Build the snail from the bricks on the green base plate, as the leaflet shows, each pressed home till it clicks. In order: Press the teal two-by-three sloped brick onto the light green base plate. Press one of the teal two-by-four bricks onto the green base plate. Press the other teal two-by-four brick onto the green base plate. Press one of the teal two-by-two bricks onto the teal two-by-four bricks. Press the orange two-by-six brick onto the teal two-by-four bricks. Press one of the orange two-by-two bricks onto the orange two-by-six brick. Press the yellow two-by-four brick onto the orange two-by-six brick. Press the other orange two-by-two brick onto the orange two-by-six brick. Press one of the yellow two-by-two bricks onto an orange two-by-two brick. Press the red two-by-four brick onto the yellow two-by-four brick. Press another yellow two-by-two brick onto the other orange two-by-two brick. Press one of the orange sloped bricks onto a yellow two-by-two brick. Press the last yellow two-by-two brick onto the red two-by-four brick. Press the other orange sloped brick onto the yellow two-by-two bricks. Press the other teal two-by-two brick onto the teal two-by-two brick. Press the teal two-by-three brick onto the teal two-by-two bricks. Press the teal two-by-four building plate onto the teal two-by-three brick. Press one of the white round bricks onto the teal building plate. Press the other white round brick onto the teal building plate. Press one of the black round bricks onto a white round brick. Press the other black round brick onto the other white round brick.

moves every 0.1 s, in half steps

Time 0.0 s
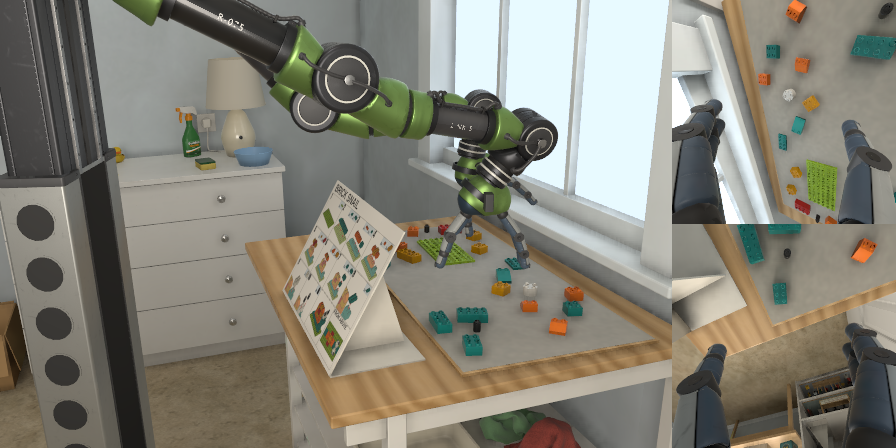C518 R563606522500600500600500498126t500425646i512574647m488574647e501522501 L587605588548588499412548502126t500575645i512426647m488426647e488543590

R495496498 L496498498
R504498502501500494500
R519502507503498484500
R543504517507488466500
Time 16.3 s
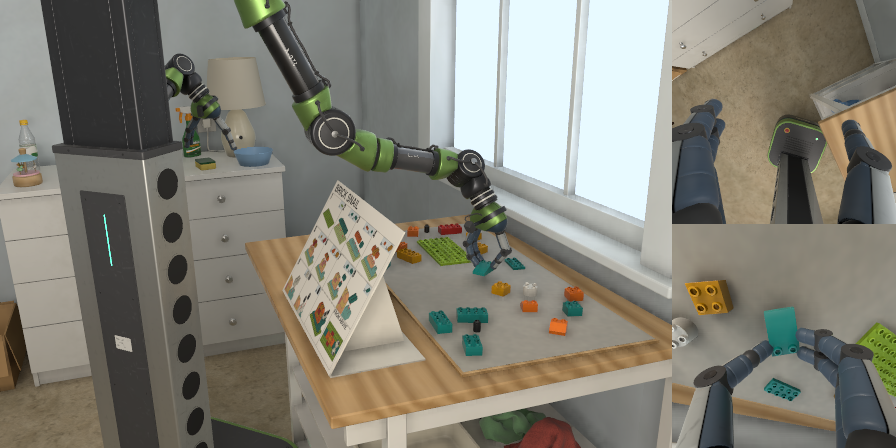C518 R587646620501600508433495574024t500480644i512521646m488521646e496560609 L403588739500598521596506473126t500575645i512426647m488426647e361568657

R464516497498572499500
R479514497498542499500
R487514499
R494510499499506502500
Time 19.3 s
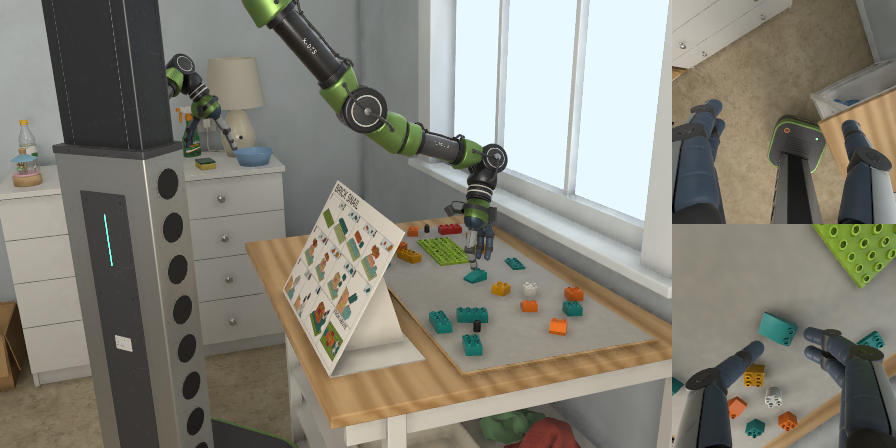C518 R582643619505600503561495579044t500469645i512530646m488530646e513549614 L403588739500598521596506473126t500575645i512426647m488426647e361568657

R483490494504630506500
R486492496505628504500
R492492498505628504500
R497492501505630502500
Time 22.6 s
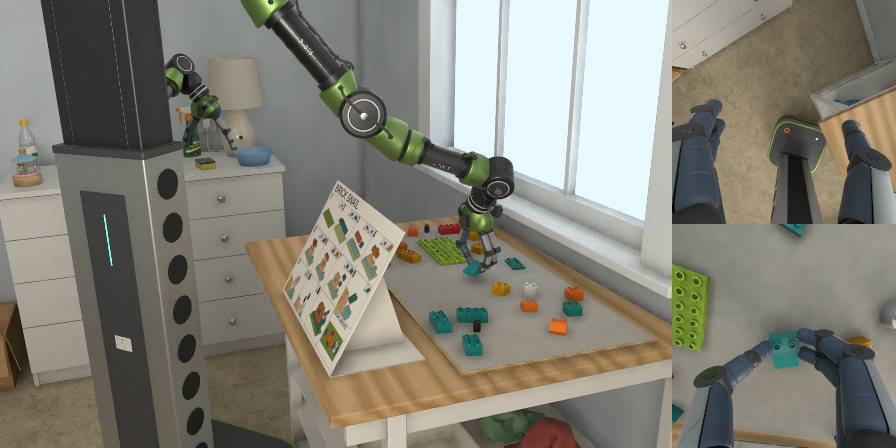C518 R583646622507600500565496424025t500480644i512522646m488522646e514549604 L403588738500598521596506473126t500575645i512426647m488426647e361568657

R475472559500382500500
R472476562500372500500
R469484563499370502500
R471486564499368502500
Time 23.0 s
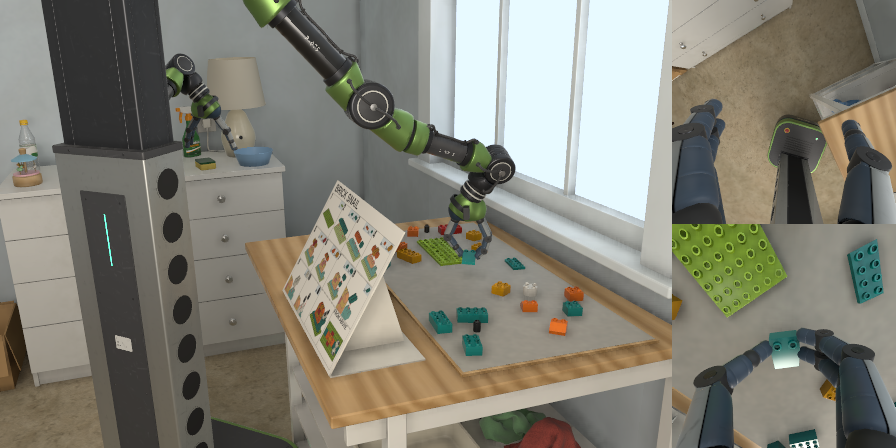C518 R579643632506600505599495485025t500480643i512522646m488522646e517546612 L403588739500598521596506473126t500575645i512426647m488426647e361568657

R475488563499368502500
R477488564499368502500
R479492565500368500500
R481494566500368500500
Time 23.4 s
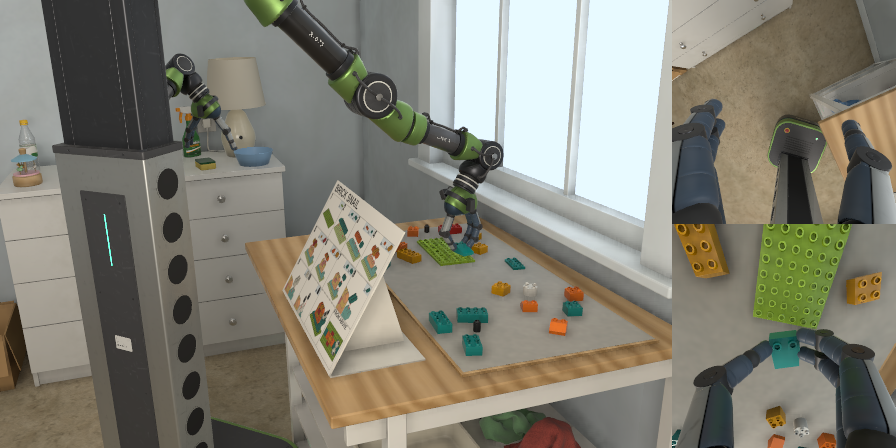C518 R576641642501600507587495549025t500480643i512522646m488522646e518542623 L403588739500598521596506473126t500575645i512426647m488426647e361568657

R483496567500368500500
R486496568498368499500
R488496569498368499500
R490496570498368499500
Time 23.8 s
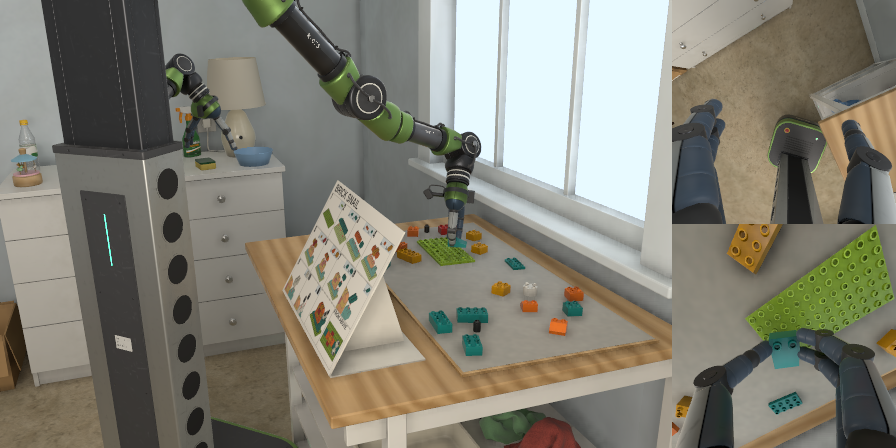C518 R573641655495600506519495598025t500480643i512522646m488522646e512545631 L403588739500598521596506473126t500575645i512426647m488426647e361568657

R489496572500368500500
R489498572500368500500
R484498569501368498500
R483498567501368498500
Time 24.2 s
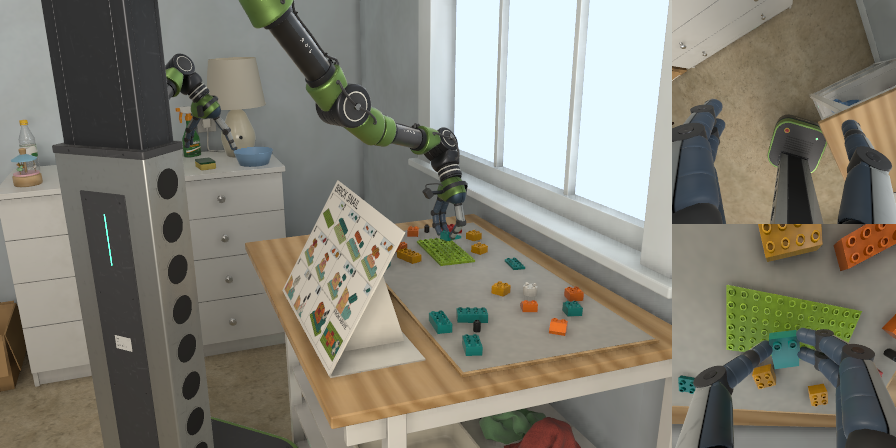C518 R571641667492600501445495584025t500480643i512522646m488522646e502550634 L403588739500598521596506473126t500575645i512426647m488426647e361568657

R481500566501368498500
R481504566501368498500
R481514562501376498500
R483522556501388498500
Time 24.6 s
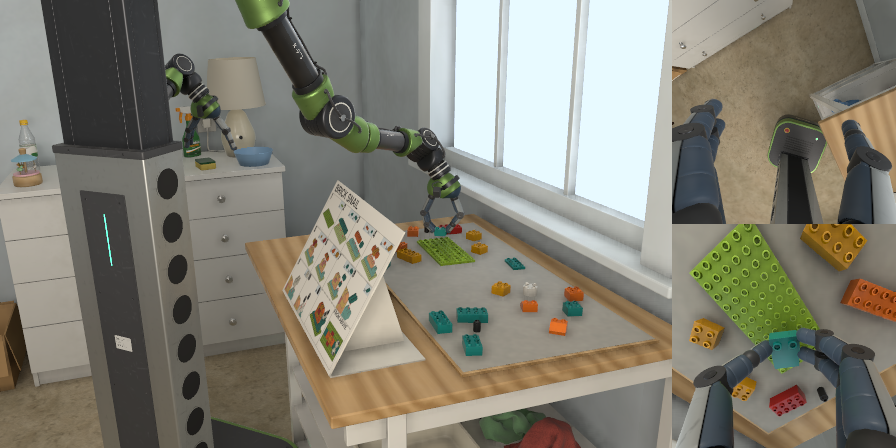C518 R568642678494600495403495523025t500480643i512522646m488522646e493555632 L403588739500598521596506473126t500575645i512426647m488426647e361568657

R487524543503414499500
R491520529503440499500
R493518515503468499500
R496516505
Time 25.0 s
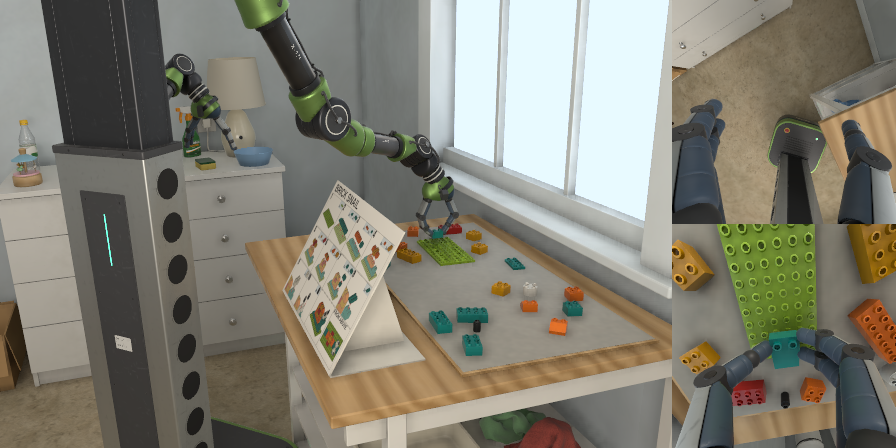C518 R567646684497600493402496481025t500480643i512522646m488522646e492556631 L403588739500598521596506473126t500575645i512426647m488426647e361568657

hold
hold
R498500499502500501500
hold
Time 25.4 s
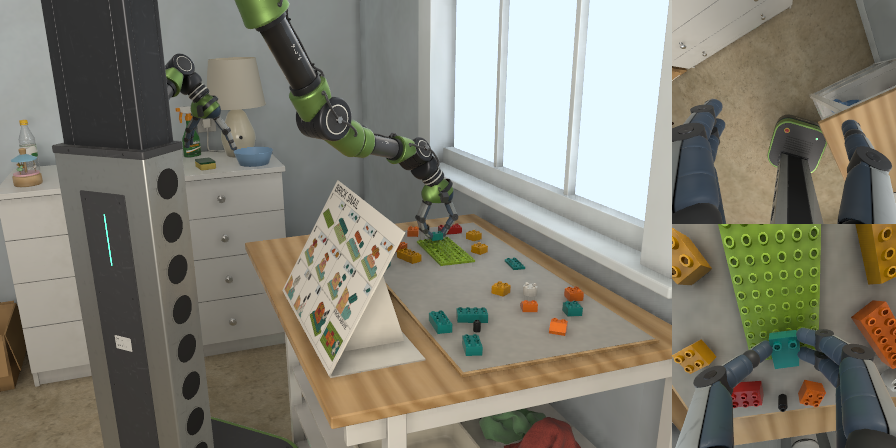C518 R567647684497600494402496480025t500480643i512522646m488522646e492556631 L403588739500598521596506473126t500575645i512426647m488426647e361568657

Rt500528486i500474489m500474489
hold
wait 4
R502502496498502504500
R503504493499502506500
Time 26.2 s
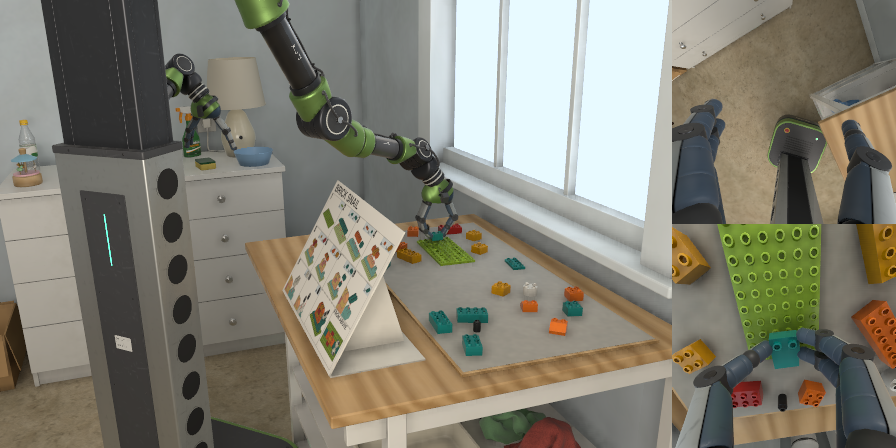C518 R567647684496600494402495480025t500480643i512522646m488522646e492556632 L403588739500598521596506473126t500575645i512426647m488426647e361568657

R503504493
R502504496
R501502498499500502500
R499502497
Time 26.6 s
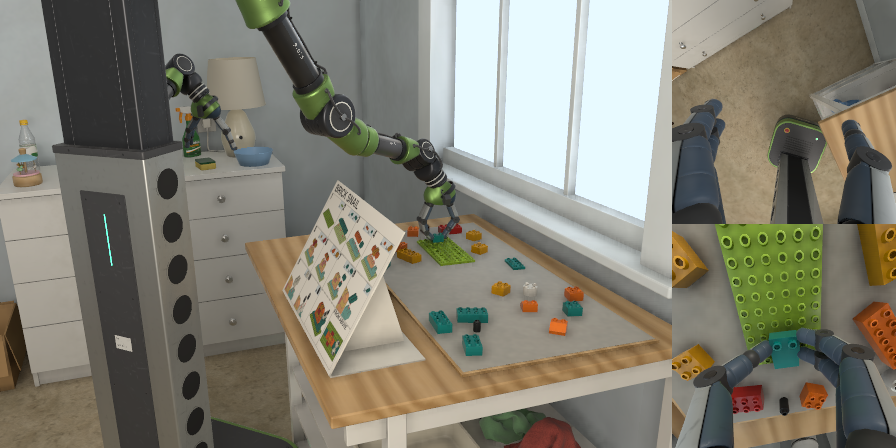C518 R568648684494600494402492480025t500480643i512522646m488522646e495554633 L403588739500598521596506473126t500575645i512426647m488426647e361568657

R499502497
R498502499
hold
R496502498
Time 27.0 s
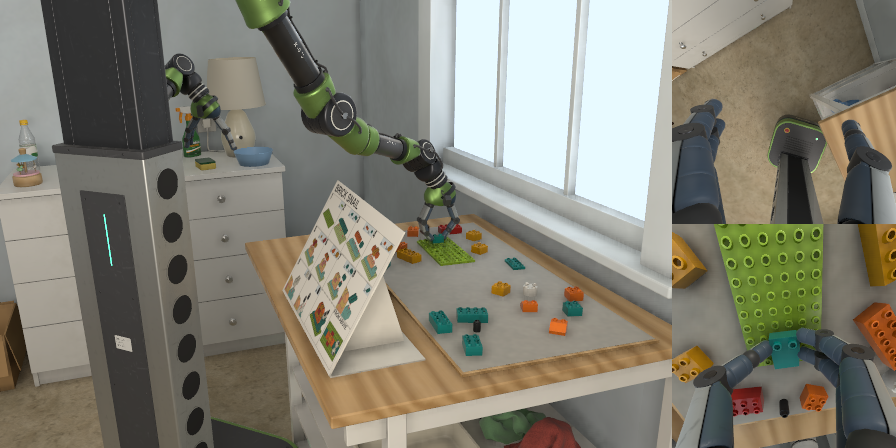C518 R568649684493600493402492480025t500480643i512522646m488522646e495554633 L403588739500598521596506473126t500575645i512426647m488426647e361568657

R496506498
R496514498
R495520498
R494524499t500527488
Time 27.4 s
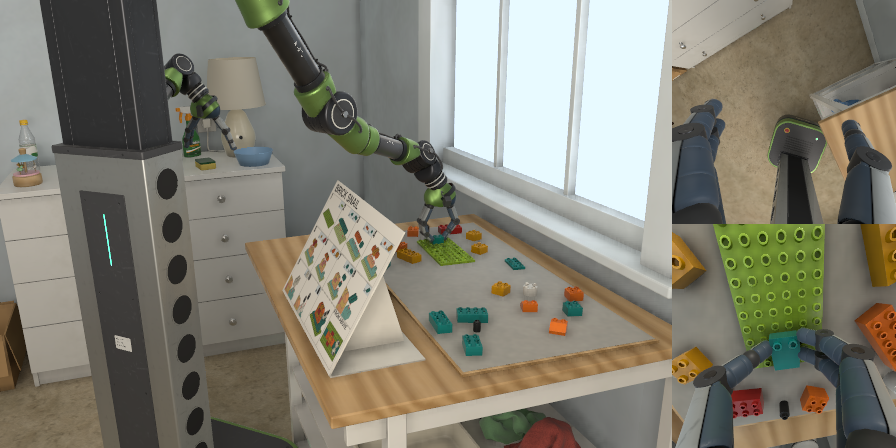C518 R568650684494600493402492480025t500480643i512522646m488522645e496553634 L403588738500598521596506473126t500575645i512426647m488426647e361568657

R494524499
Rt500529485i500475490m500475490
hold
hold
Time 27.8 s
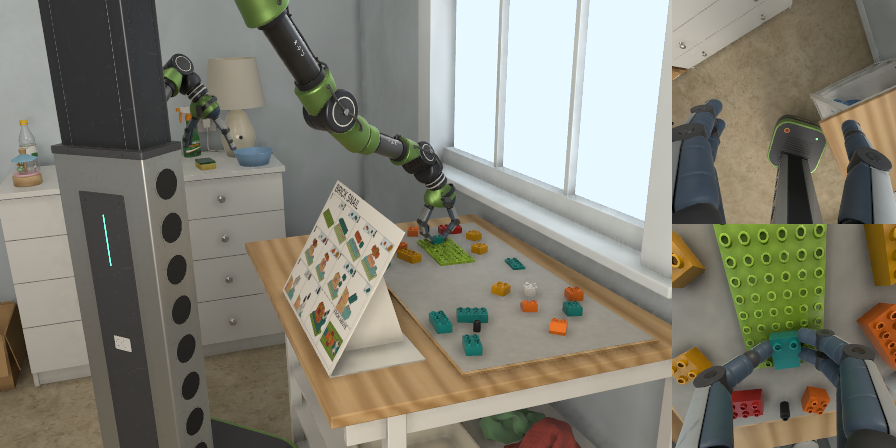C518 R568650684494600493402493480025t500481643i512522645m488523645e497552635 L403588738500598521596506473126t500575645i512426647m488426647e361568657

hold
hold
R495508498t500515494i500486496m500486496
R496498498t500499500i500499500m500499500
R496496498t500499500i500501500m500501500
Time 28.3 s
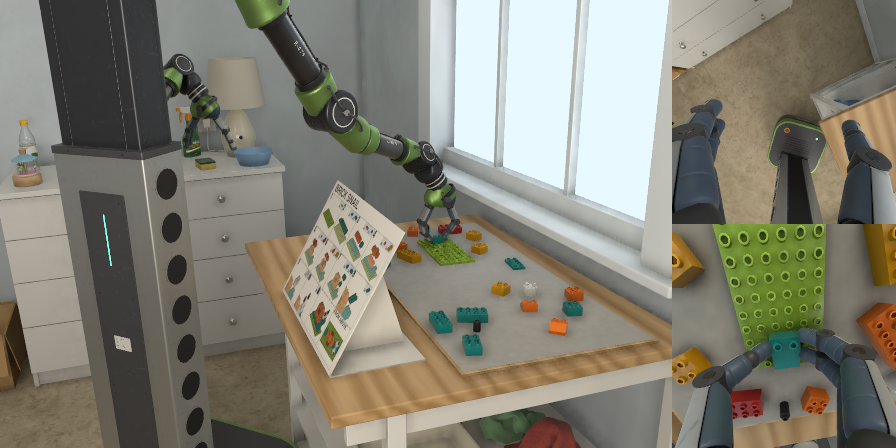C518 R568650684493600493402492480026t500479643i512523646m488523646e496553634 L403588738500598521596506473126t500575645i512426647m488426647e361568657

R498496499t500498500i500503500m500503500
Rt500498500i500503500m500503500
R497496497
Ri500501500m500501500
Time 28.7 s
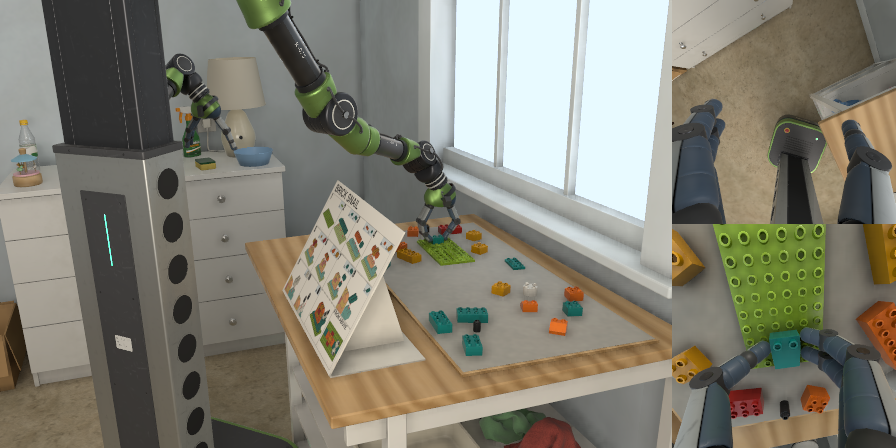C518 R568650684493600493402492480032t500477643i512526646m488526646e496554634 L403588739500598521596506473126t500575645i512426647m488426647e361568657

hold
hold
hold
hold
R498496499t500498501i500501500 L498498499
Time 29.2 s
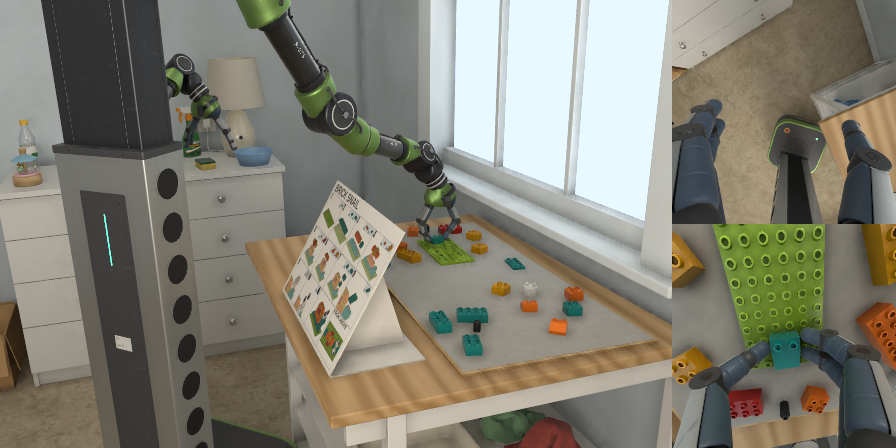C518 R568650684493600493402492481033t500476643i512526646m488527646e496554634 L403588739500598521596506473126t500575645i512426647m488426647e361568657

R498486499t500496502i500501501m500501501e499488502 L498488499e501490503
R496470498t500495502i500502501e499472502 L498472499e501472503
R498452499m500501501e500456500 L499454497e501456503
R497442497m500501500e498450499 L499442497e501448503
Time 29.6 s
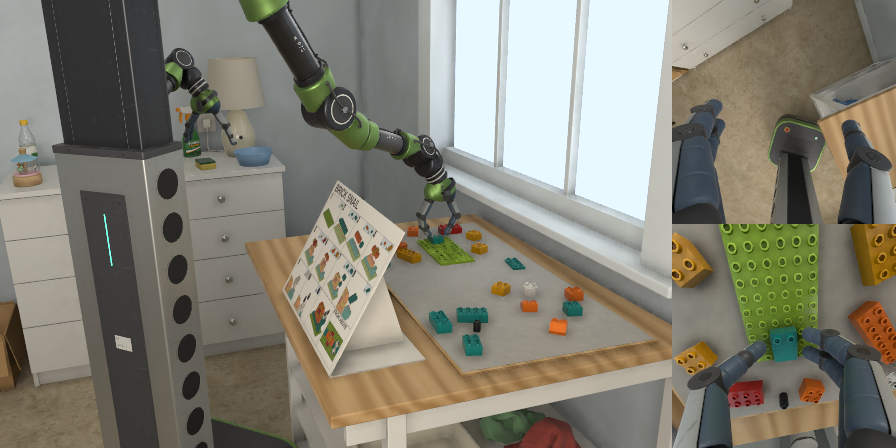C518 R568645684493600493402492480039t500472645i512528647m488528647e495551633 L403583739500598521596506473126t500575645i512426647m488426647e361564657

R499440497e500446500 L497442497e501446503
R499450497e505442504 L498452499e500446500
R498468499t500499500e506458507 L498470499e500464500
R498486499
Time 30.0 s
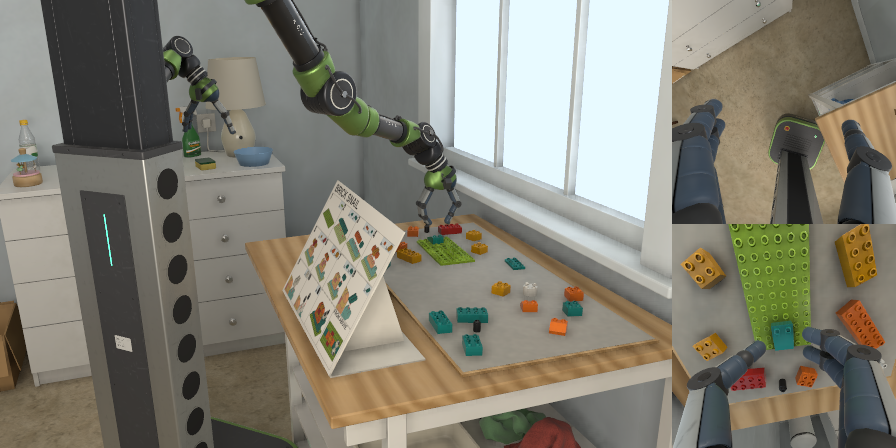C518 R568637684493600493402492481040t500471645i512528647m488528646e495542633 L403576739500598521596506473126t500575645i512426647m488426647e361556657

hold
hold
hold
hold
R495498478501514498500t500498500i500502500m500502500
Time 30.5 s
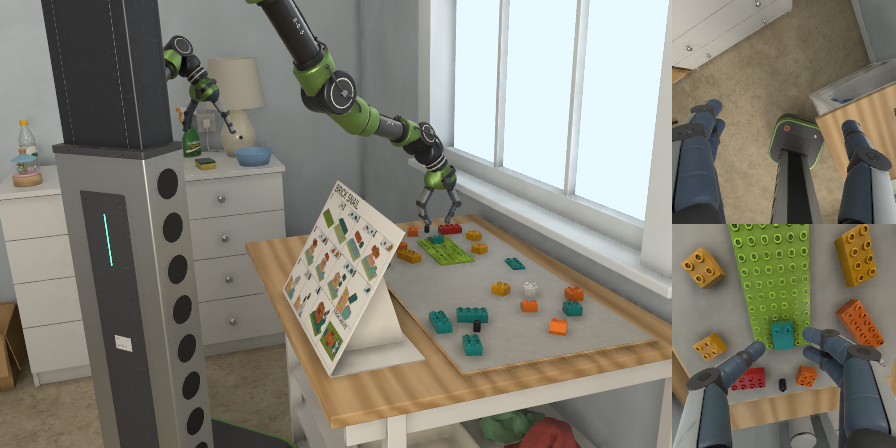C518 R568637684493600493402492481041t500470645i512528647m488528646e495541633 L403576739500598521596506473126t500575645i512426647m488426647e361555657

R492498455500532500500
R484498414500560500500m500501500
R481498379502586501500
R477498353503604499500
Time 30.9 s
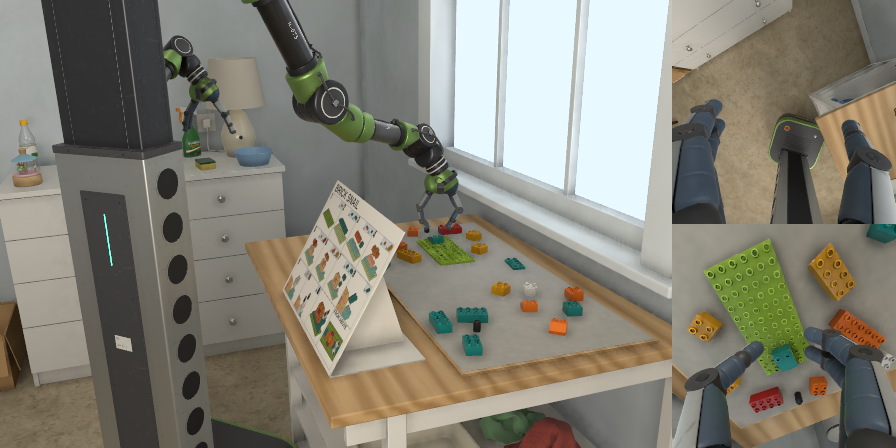C518 R565637669491600497402492516044t500469645i512530647m488530647e491546627 L403576739500598521596506473126t500575645i512426647m488426647e361555657

R476498342503614499500
R475498339500618500500
R474498336500618500500 L498500499
R474500336500618500500
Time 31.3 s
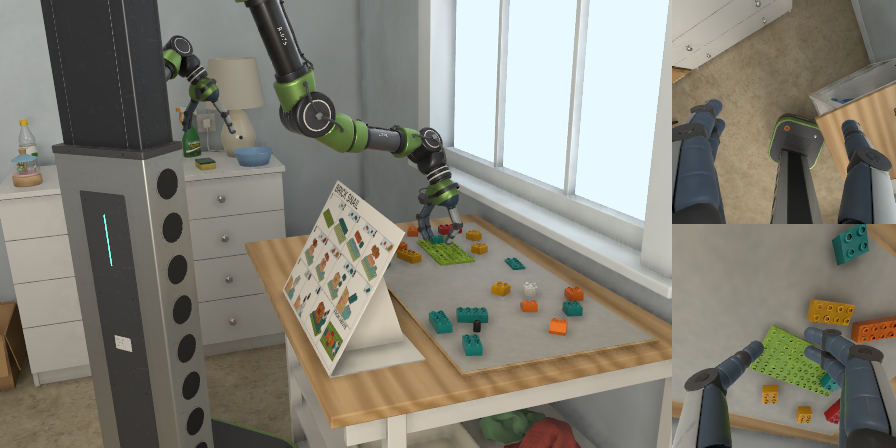C518 R562637643492600505433491574044t500469645i512530647m488530647e483551616 L403576739500598521596506473126t500575645i512426647m488426647e361555657

R472500335500618500500
R471500337500618500500
R471498337498620499500
R471498337498620499500
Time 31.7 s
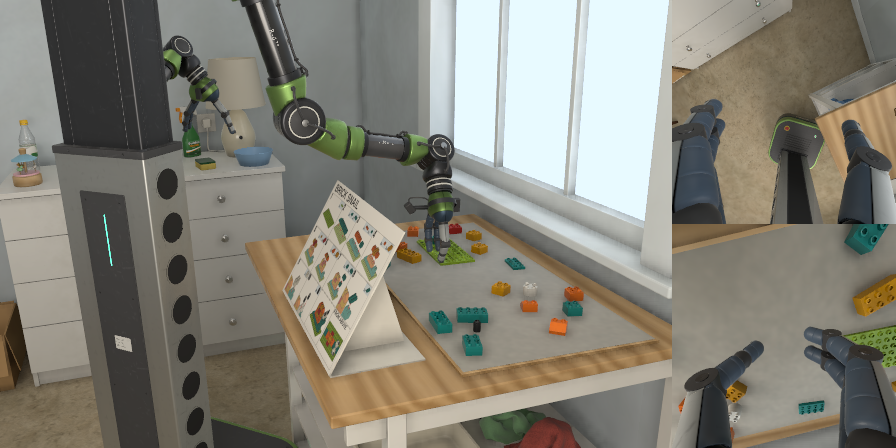C518 R558637616498600509496490599044t500469645i512530647m488530647e479553607 L403576739500598521596506473126t500575645i512426647m488426647e361555657

R473498338498618499500
R473500338498618499500
R473500338498618499500
R473500338498618499500
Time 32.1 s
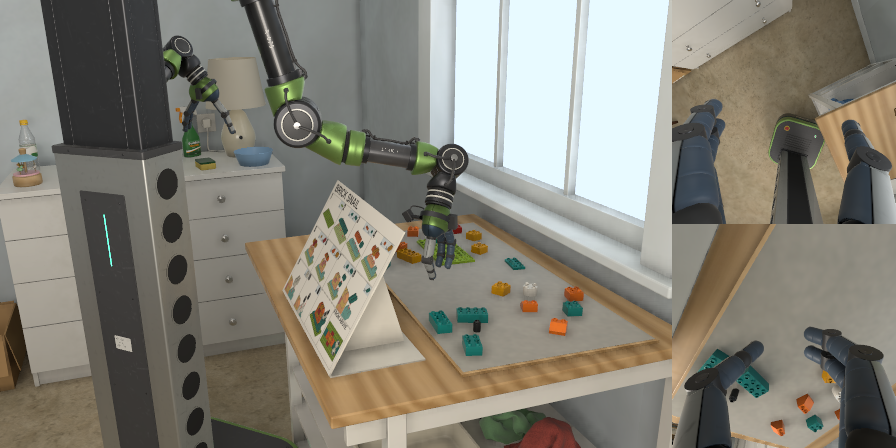C518 R554637589505600508560490580044t500469645i512530647m488530647e479553601 L403576739500598521596506473126t500575645i512426647m488426647e361555657

R472500340498616499500
R474504350498610499500
R477510367497598501500
R482514399499574502500
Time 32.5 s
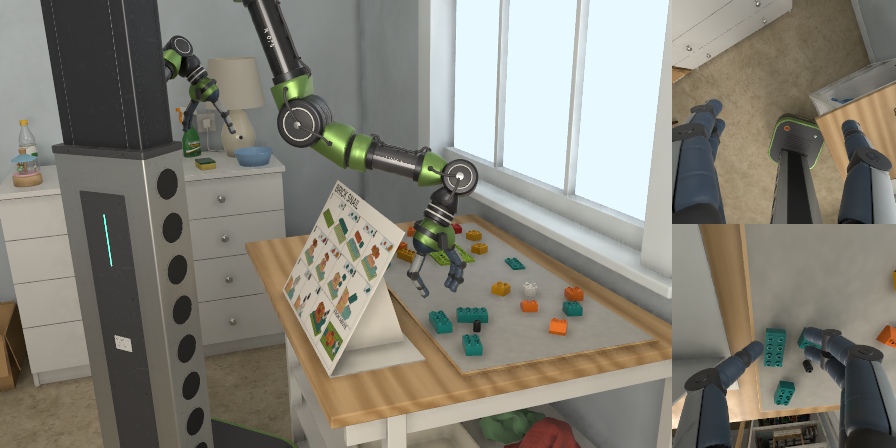C518 R550638567509600504593490536044t500469645i512530647m488530647e484552593 L403576739500598521596506473126t500575645i512426647m488426647e361555657

R487516432499550502500
R492516464500526500500
R494518484
hold
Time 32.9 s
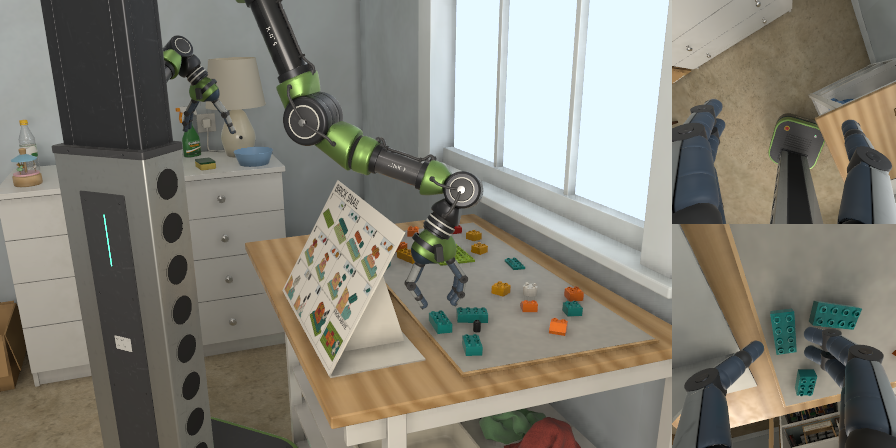C518 R549642558509600502599491514044t500469645i512530647m488530647e488550589 L403576739500598521596506473126t500575645i512426647m488426647e361555657

R496506498
hold
R498500499
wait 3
R502520496
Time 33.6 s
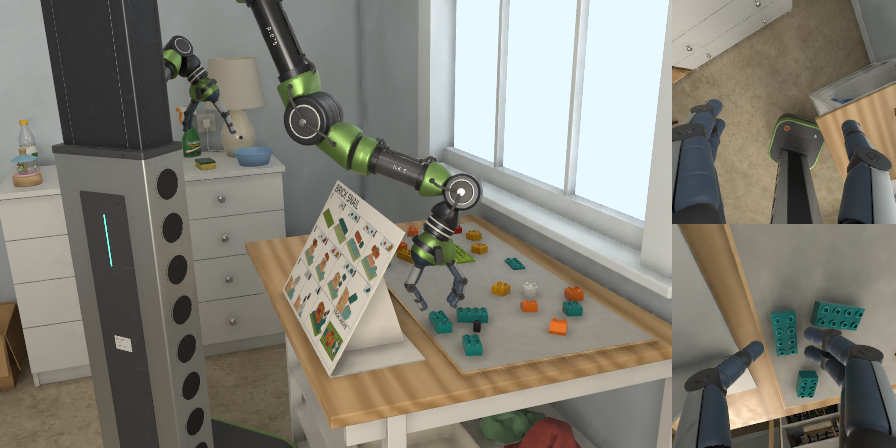C518 R549642558509600502599491514044t500469645i512530647m488530647e488550589 L403576739500598521596506473126t500575645i512426647m488426647e361555657

R504540495498500499500
R504548495
R502538496t500503500i500496500m500496500
R499524497t500511500i500488500m500488500
